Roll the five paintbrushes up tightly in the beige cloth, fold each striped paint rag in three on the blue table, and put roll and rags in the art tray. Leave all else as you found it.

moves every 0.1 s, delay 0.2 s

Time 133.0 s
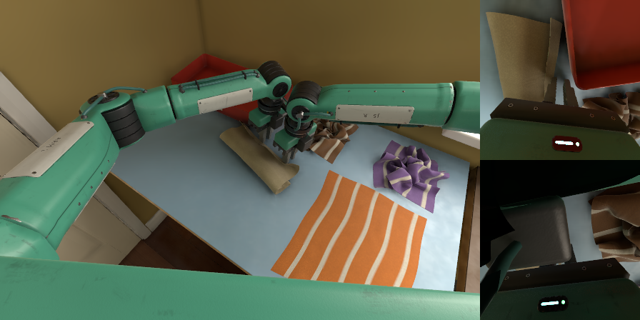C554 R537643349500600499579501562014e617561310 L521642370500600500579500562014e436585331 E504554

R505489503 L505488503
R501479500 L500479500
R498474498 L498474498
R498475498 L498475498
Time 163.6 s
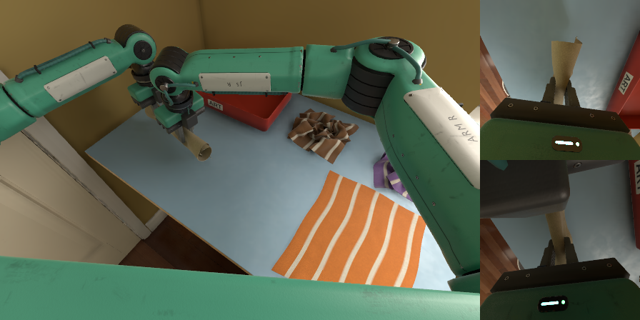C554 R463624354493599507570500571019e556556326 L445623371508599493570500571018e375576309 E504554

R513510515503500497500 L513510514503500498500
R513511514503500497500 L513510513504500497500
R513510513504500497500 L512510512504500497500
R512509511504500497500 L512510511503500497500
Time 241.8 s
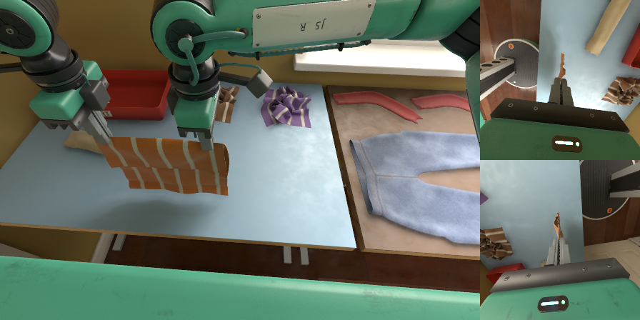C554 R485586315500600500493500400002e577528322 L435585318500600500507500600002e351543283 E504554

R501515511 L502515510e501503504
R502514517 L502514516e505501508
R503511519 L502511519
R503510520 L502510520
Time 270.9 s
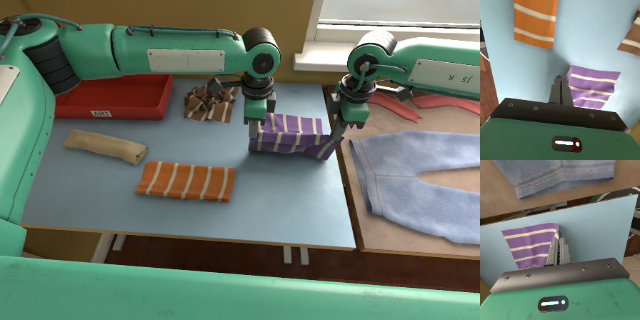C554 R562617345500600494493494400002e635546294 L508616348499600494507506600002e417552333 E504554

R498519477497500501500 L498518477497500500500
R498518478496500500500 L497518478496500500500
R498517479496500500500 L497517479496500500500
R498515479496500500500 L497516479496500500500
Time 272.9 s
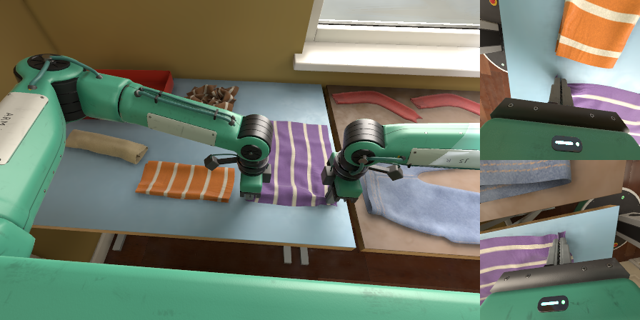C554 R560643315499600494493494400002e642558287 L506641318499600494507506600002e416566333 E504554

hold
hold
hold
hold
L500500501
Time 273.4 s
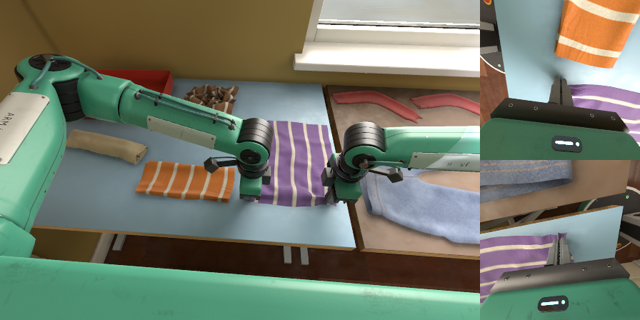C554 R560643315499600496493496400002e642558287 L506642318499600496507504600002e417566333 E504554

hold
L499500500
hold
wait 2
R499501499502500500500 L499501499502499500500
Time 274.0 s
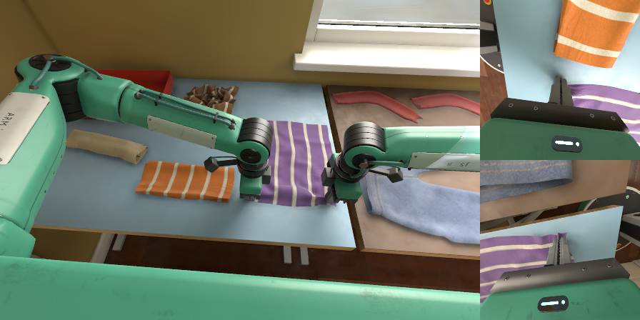C554 R560643315499600496493496400002e642558287 L506642318499600496507504600002e417566333 E504554

R499503498504500499510 L499502498504499499510
R499503497503500499506 L499502497503500499507
R499503495501500500504 L499502496501500500507
R500503495 L499502495
R500503495500500500513 L499502494500501501510
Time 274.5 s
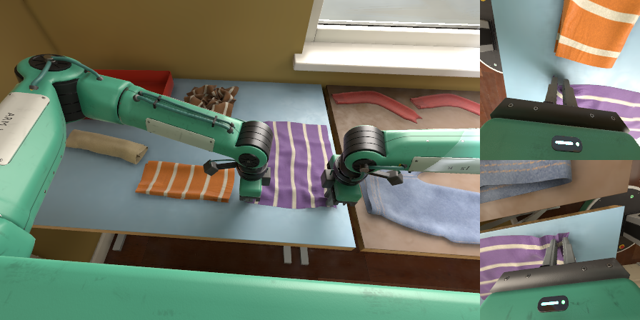C554 R560643315500600500493500400008e642559287 L506642318500600500506500600012e417566333 E504554

R500503494 L499502494
R499503494500500500508 L499502495500500500517
R499503494 L499502495
R499503494500500500507 L498502495500500500508
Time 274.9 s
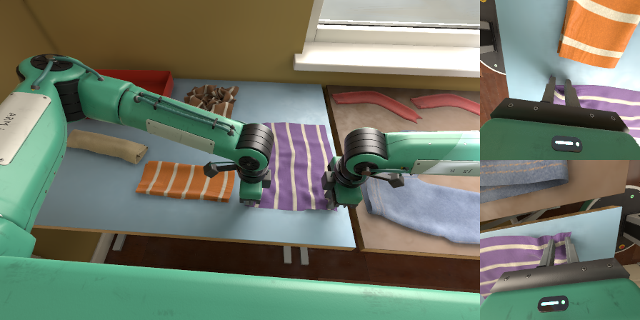C554 R560643313500600500493500400021e643559286 L506642317500600500507500600021e417566333 E504554

R500503494 L498502494
R500503494 L499502494
R500501495 L499501496
R500499497e499498501 L499499497
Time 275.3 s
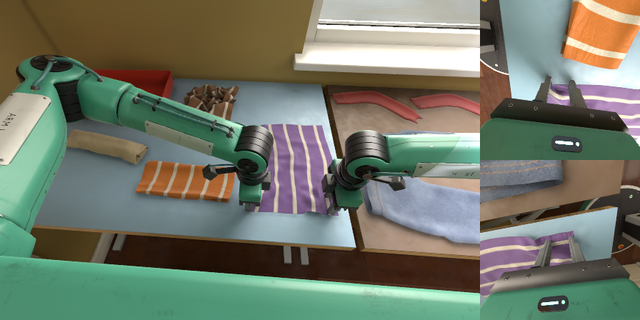C554 R559643311500600500493500400035e643559286 L506642315500600500507500600036e417567333 E504554

R500495499e500493501 L499494499
R500489500e500492500 L499489500
R499485503 L500485503
R499485506 L501485506
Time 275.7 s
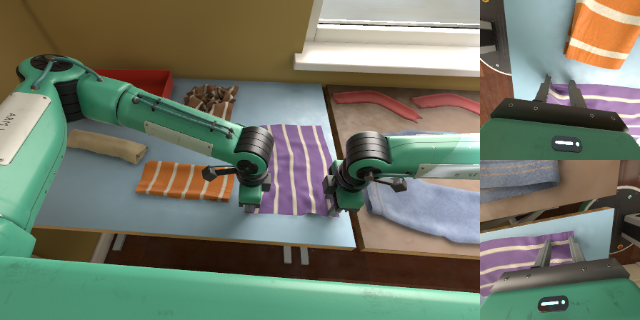C554 R559642310500600500493500400036e643558285 L506641314500600500507500600036e417566333 E504554

R500487512 L503487512
R499489517 L504490517
R499492522 L506494521
R499495523 L506496523
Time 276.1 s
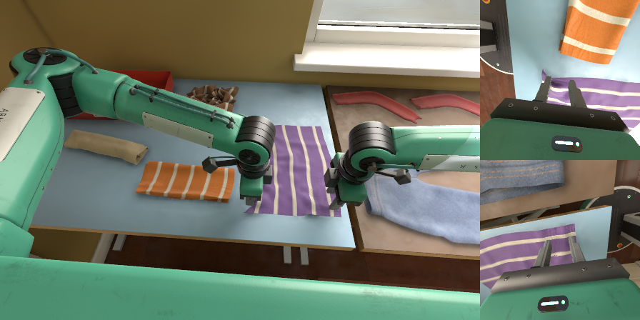C554 R559637313500600500493500400036e643556286 L507636317500600500507500600036e417563333 E504554

R499499523 L506499522
R499500521 L505501521
R500502519 L504502519
R500502517 L503502517e505499501
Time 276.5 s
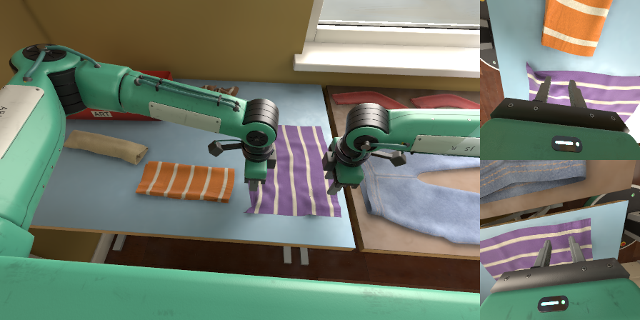C554 R559636323500600500493500400036e641555288 L509634326500600500507500600036e418562333 E504554

R500503514e494499507 L502503514
R499502512 L502502511
R499500507 L501501505
L500500501
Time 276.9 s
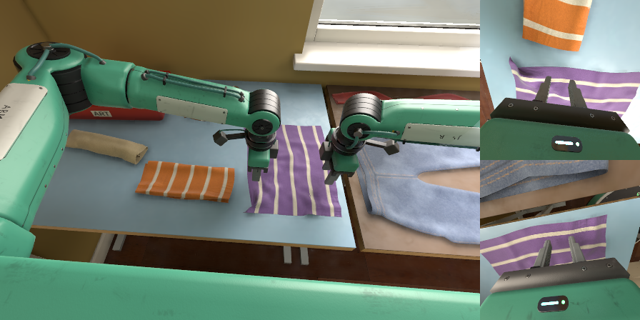C554 R560637330500600500493500400036e639555291 L511635334500600500507500600036e420562333 E504554

hold
hold
hold
hold
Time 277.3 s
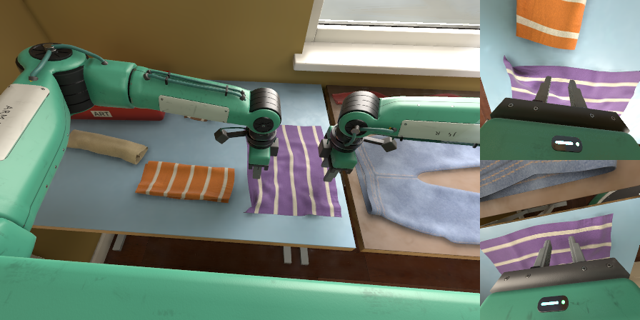C554 R560637332500600500493500400036e638554292 L511636335500600500507500600036e420562334 E504554

R500500500
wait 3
R498502497 L500502495
R498505495 L500504490
R498508494 L500507487
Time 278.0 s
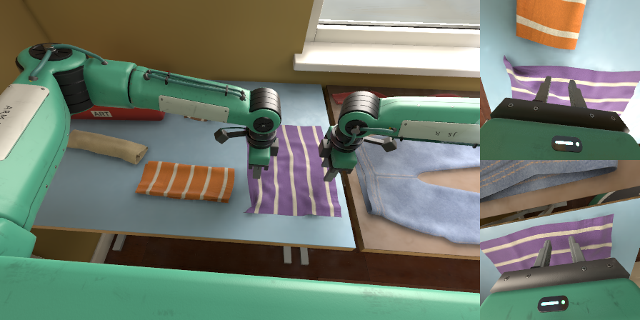C554 R560637332500600500493500400036e638554292 L511636335500600500507500600036e420562334 E504554

R499508495 L500508487
R498508495 L500509490
R499508496 L499509493
R499507497 L499508496
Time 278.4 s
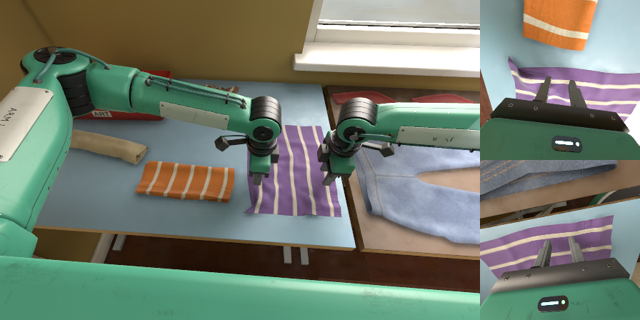C554 R559640331500600500493500400036e638556292 L512639331500600500507500600036e421564334 E504554

R499505498 L499506498
R499504499 L499504500
R499504500 L499503500
L499503500
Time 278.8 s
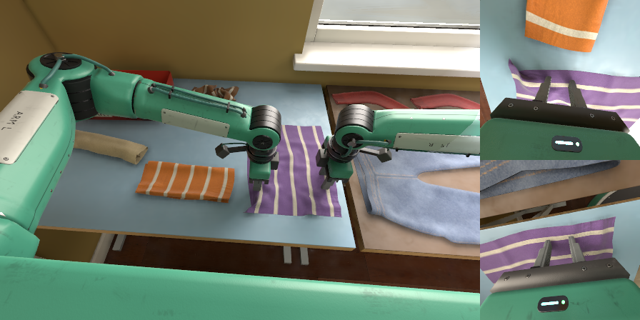C554 R559643330500600500493500400036e638558292 L512642329500600500507500600036e421566333 E504554

hold
R500504499
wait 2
R500504501500500500494 L499503501500500500494
R500503502 L499504502
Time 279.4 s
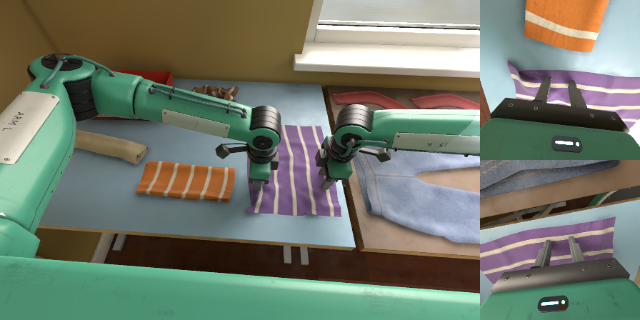C554 R559644330500600500493500400036e638558293 L512643330500600500507500600036e421567334 E504554

R500503502 L499504503
R500503502500500500494 L499504503500500500494
R500503503 L499504503
R500503503501500500494 L499504503500500500494
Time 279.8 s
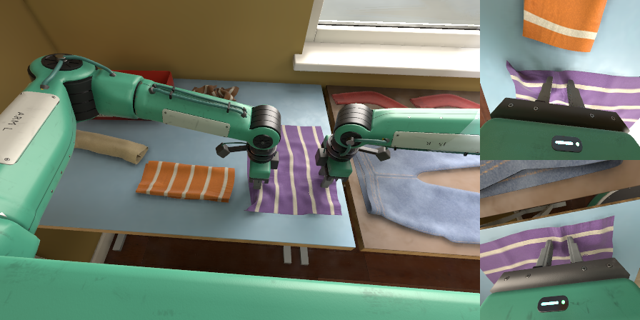C554 R559644331500600499493499400024e638558293 L512642331500600500507500600024e421567334 E504554

R500503503 L499504504
R500503502500500500494 L499504503500500500494
R500503502 L499504503
R500503502500500500496 L499504503500500500496
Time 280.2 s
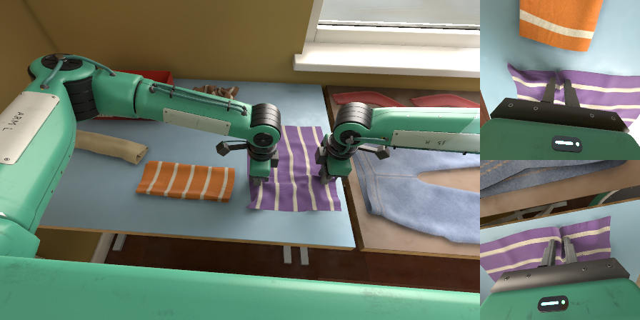C554 R559644332500600500493500400012e638558294 L512642332500600500507500600013e422567334 E504554

R501503503 L499504503
R501503503500500500497 L499504503500500500497
R500503503 L499504503
R500503503 L499504503
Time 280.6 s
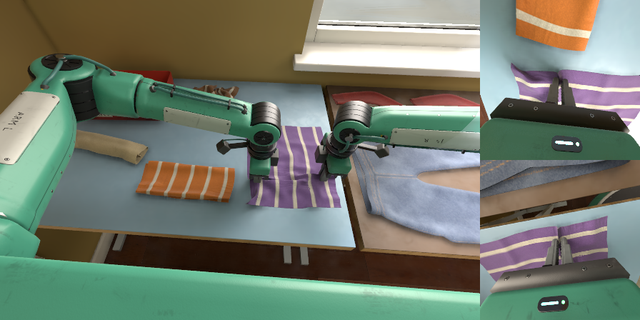C554 R559644333500600500493500400002e637558294 L512642333500600500507500600002e422567334 E504554

hold
R500503500500500500497 L499504501500499500497
L499504501
hold
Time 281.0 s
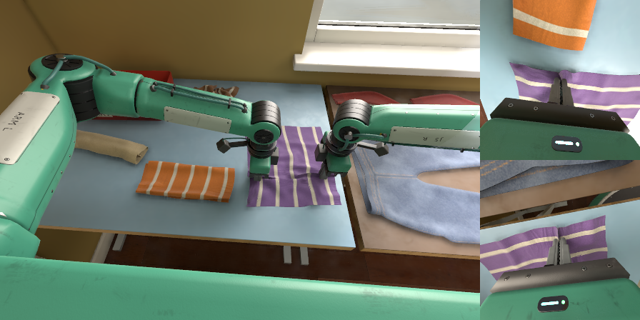C554 R560644334500600499493499400002e637558294 L512642334500600499507501600002e422567334 E504554

R500503500500500500504 L499504500501500500504
L499504500
hold
hold
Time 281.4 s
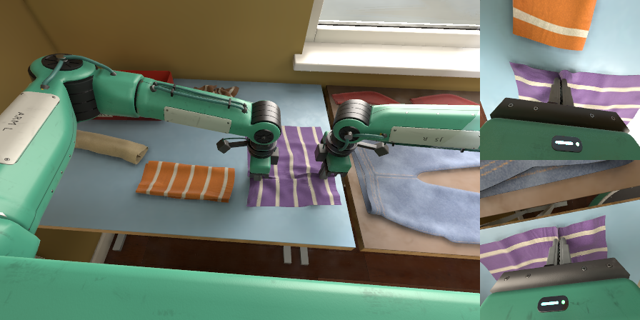C554 R560644334500600499494499400002e637558294 L512642334500600500507500600002e422567334 E504554

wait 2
R500499500 L499500501
R500494501 L499495503
R500488501 L500489504
R500482501 L500483504
R500478501 L499479504e500487501
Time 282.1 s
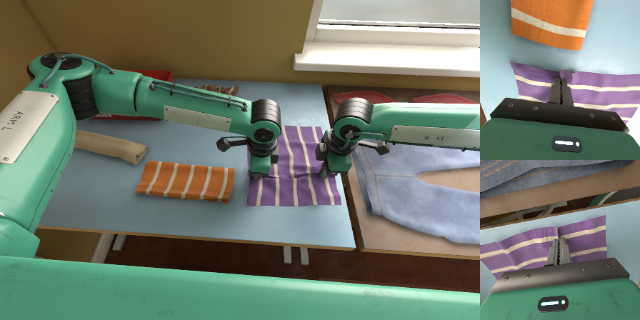C554 R560641334500600499494499400002e637557293 L512641334500600500507500600002e421565333 E504554

R500476502 L499476506e499485501
R500473503e500485500 L500474508e499485501
R500470504 L500472508
R499467505 L499468509
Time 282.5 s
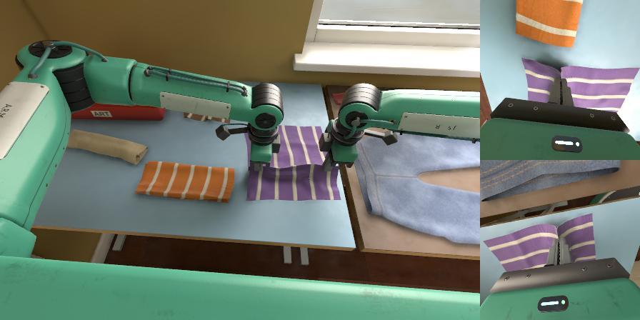C554 R560633335500600500493500400002e638554292 L512632337500600500507500600002e421561334 E504554

R498465506 L498465509
R497463508 L498463510
R496461509 L497462510
R494460510 L494460511e496478498
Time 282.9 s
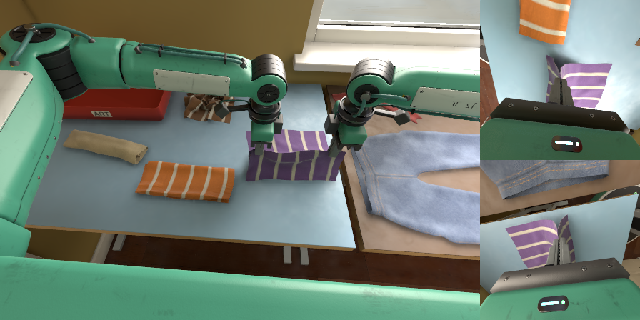C554 R560620338500600500493500400002e638548292 L512619341500600500507500600002e420554334 E504554

R491460511e489480508 L490460512e493478497
R485461512 L486460512e490480496
R480463511 L482463511e486483495
R474467510 L476466510
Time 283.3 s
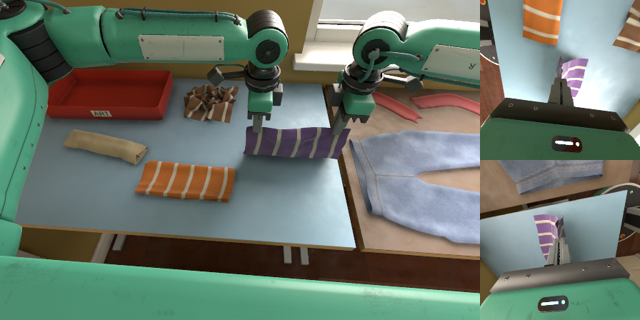C554 R557603343499600500493499400002e636540293 L509603346500600500507500600002e418545333 E504554

R470471509 L470471509
R464475508 L464475508
R459480507 L459479507
R456485506 L456484506
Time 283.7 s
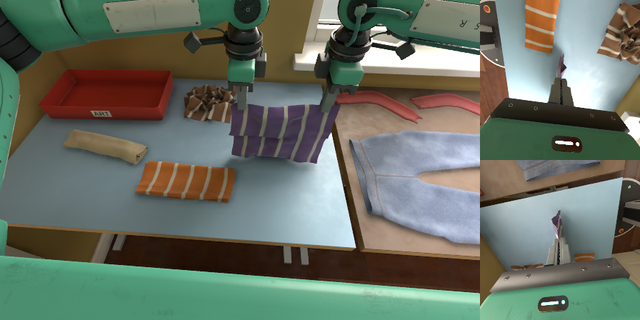C554 R546590347500600499493499400002e627533300 L499589350500600500507500600002e410539330 E504554

R456488505 L456488506e466497485
R457491503 L457492504e467499484
R458494502501500500500 L458494502e468501483
R460497501 L459497502e470504483
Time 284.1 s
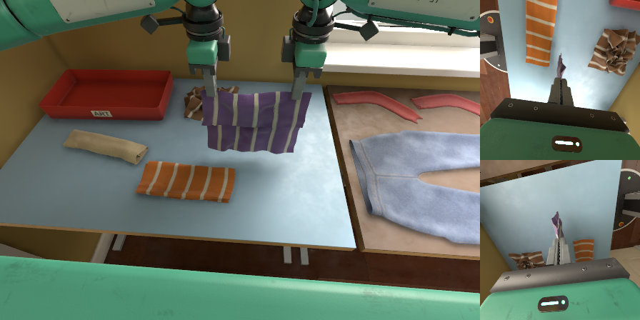C554 R529585350500600499494499400002e614529309 L482584353500600500507500600002e395538324 E504554

R462499502 L461498502e472504483
R464500501 L464499501e475505484
R465501500 L466500501e477505484
R468500500 L468500500e478506484
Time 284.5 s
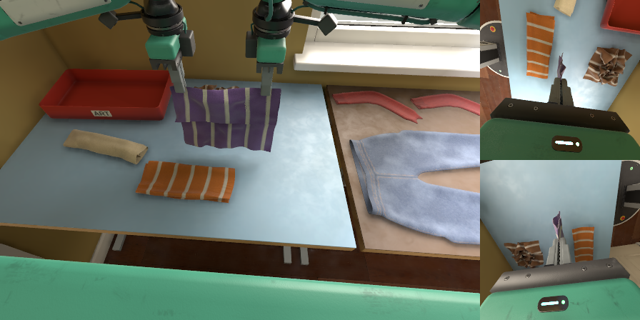C554 R512584351500600500494500400002e600527315 L465582354500600500507500600002e382538316 E504554

R470500500 L469500500e481505485
R473500500 L473500500e483504486
R476501500 L476500500e487502488
R480500500 L479500500
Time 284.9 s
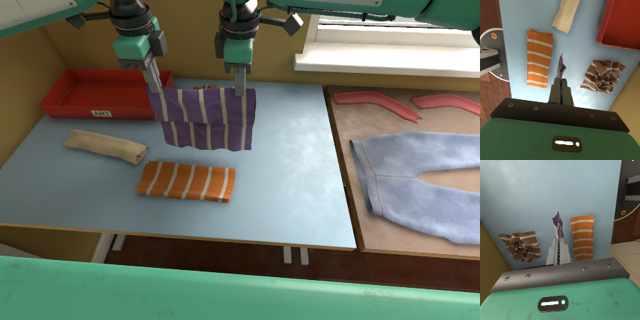C554 R499584352500600500493500400002e587527320 L451583355500600500507500600002e372540309 E504554

R482500500 L482500500
R486500499 L486500500
R490500499 L490499500
R495499499 L495499499
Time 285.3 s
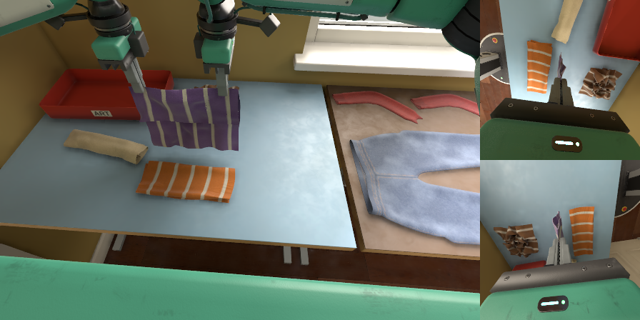C554 R490584352500600500494500400002e578527322 L442583355500600500507500600002e367541304 E504554

hold
hold
hold
hold
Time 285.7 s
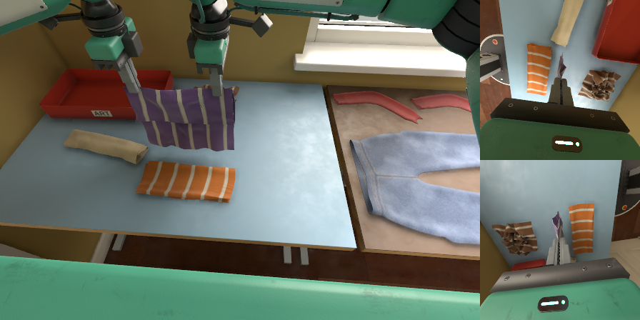C554 R488584352500600500494500400002e575527322 L440583355500600500507500600002e365542302 E504554

hold
R502499499 L502498499
R503499499 L503498499
hold
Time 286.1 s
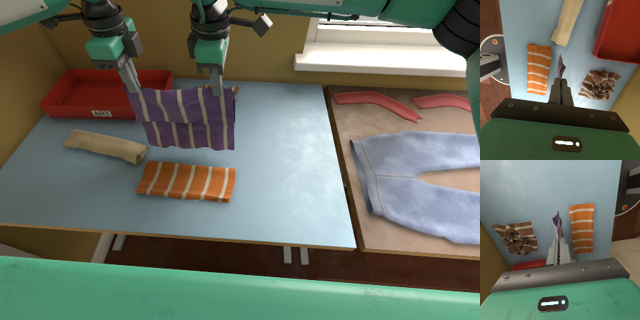C554 R488584352500600500494500400002e576527322 L440583355500600500507500600002e365542302 E504554

hold
hold
hold
hold
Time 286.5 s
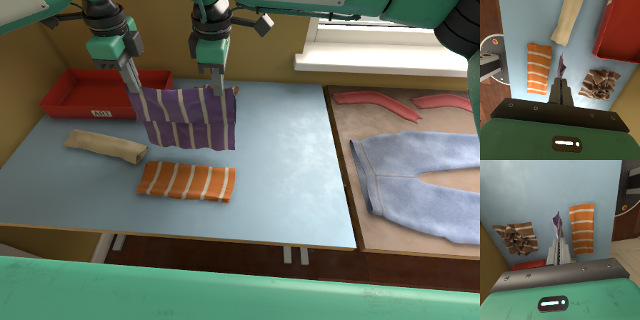C554 R488584352500600500494500400002e576527322 L441583355500600500507500600002e365542302 E504554

hold
R501504495 L501503495
R500508491 L500508491
R500512491 L500511491
R501513494 L501513494
R501515500 L501515500
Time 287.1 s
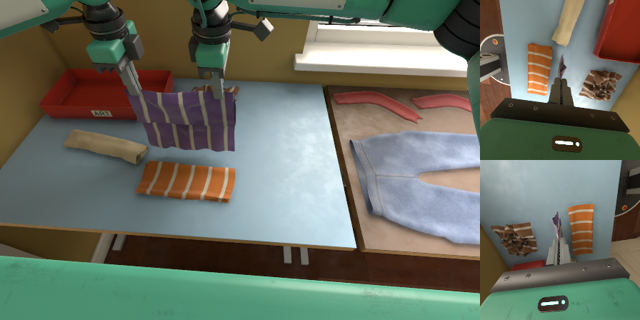C554 R488586351500600500493500400002e576528322 L440585354500600500507500600002e364542301 E504554

R502515505 L501515505
R502514511 L502514511
R502512514 L502513514
R502510517 L502510517
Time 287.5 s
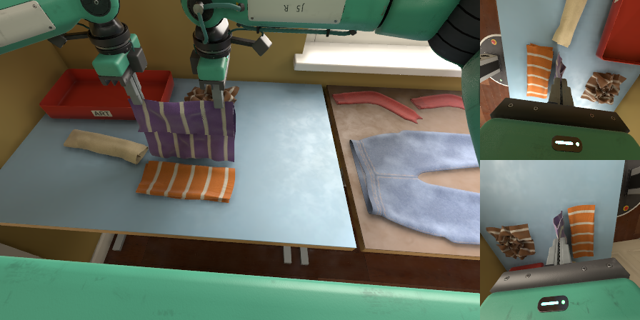C554 R488593351500600500494500400002e576531323 L440591354500600500507500600002e364545302 E504554

R502509518 L502509518500500500500
R502510518 L503510518e511502511
R502511518e492507502 L503511517e510502511
R502513516 L502512516e509504509
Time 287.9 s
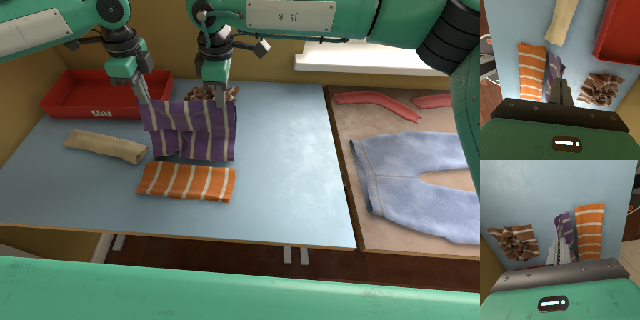C554 R489598359500600500493500400002e574536324 L441597362500600500507500600002e368547306 E504554

R502514515 L501514515
R502517513 L502516514
R502517513 L502517513
R502516512 L502517511
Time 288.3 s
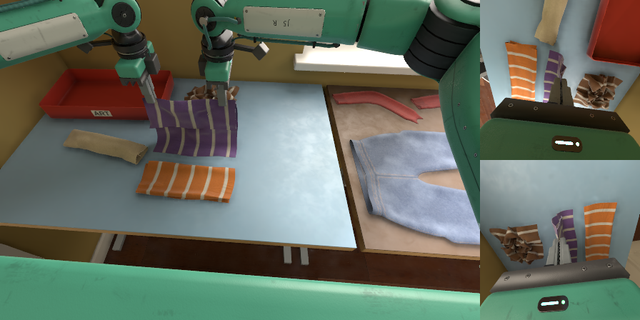C554 R489603365500600500494500400002e572538325 L442602368500600500507500600002e370548308 E504554

R501516510 L502516510
R501515509 L501516509
R502515509 L501515508
R502515508 L501514507
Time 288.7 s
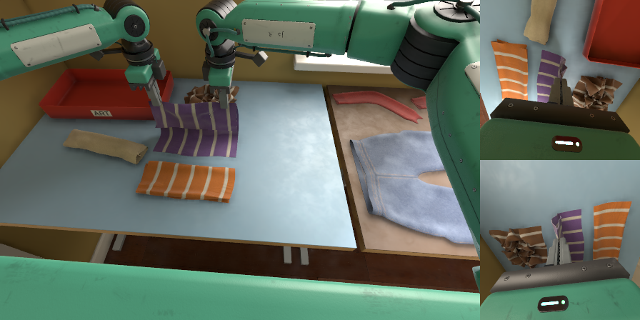C554 R489612371500600500494500400002e569543326 L442610374500600500507500600002e373553311 E504554

R502514507 L502513507
R501512506 L502512506
R501510505 L501511505
R501505502
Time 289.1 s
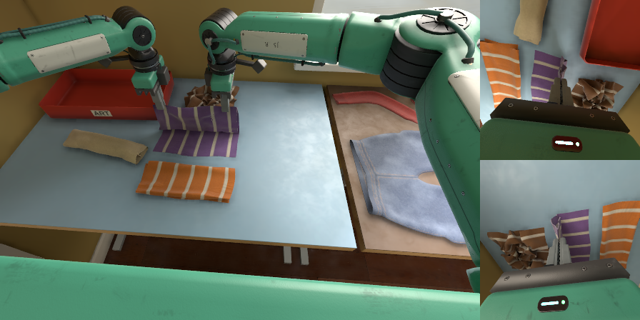C554 R490617374500600500494500400002e568547326 L442616377500600500507500600002e375555312 E504554

R501501500
hold
hold
L501499499
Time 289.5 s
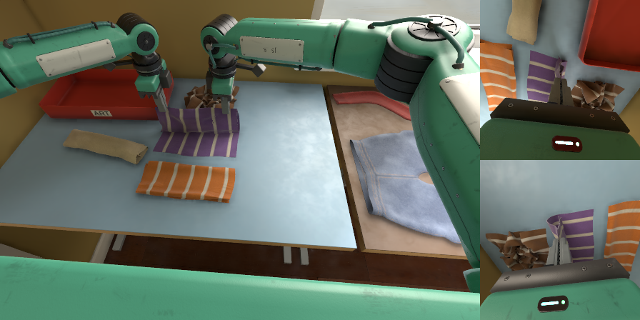C555 R490620376500600500494500400002e567549326 L442619379500600500507500600002e376556313 E504554

hold
R501499498
R500500494502500500500 L501500494502500500500e498497499
R500502489503500500500 L501502489503500500500
R500504485504500500500 L500503486505500500500
